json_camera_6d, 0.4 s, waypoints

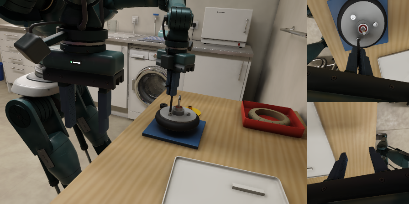R -112 34 363, -8 92 38, -98 -15 15, 49. L 56 -33 665, -7 92 38, 69 32 -65, 5. Base. Camera 371, 6 -92 -38
{"right": {"position": [-0.112, 0.034, 0.363], "rotation": [-0.194, 0.361, -0.912, -0.978, -0.145, 0.150], "gripper": 0.049}, "left": {"position": [0.056, -0.033, 0.665], "rotation": [0.723, -0.214, 0.657, 0.688, 0.319, -0.652], "gripper": 0.005}, "base": [0.000, 0.000, 0.000]}

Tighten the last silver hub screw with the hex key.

{"right": {"position": [-0.112, 0.034, 0.363], "rotation": [-0.194, 0.361, -0.912, -0.978, -0.146, 0.150], "gripper": 0.049}, "left": {"position": [0.060, -0.032, 0.664], "rotation": [-0.126, -0.383, 0.915, 0.990, 0.017, 0.143], "gripper": 0.000}, "base": [0.000, 0.000, 0.000]}
